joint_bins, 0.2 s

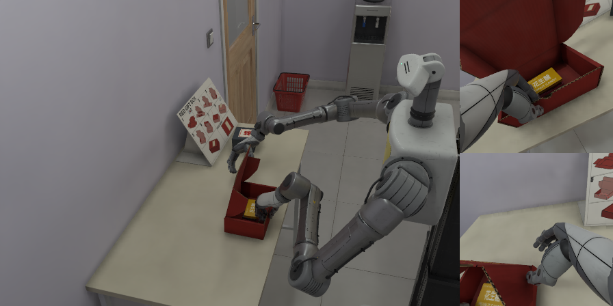R joints 39 54 -45 99 73 -46 62, 682 -199 977, -17 72 -68, 96 -3 -27, 58, tips 13 17 134, 25 90 135, 6 91 135, -12 91 131. L joints 31 17 -65 113 0 -94 83, 519 -35 901, 1 -14 -99, -100 -8 0, 0, tips 17 -42 133, 22 -55 134, 6 -56 134, -11 -56 131. Torso joints 825. Base. Camera 162 1231 2064, 31 -78 -55, -94 -34 -5

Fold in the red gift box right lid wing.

124 123 126 141 101 127 155 163 128 126 128 128 128 128 128 128 128 128 128 128 128 128 128 128 128 128 128 0 128 128 128 128 128 128 128 128 128 128 128 128 128 128 128 128
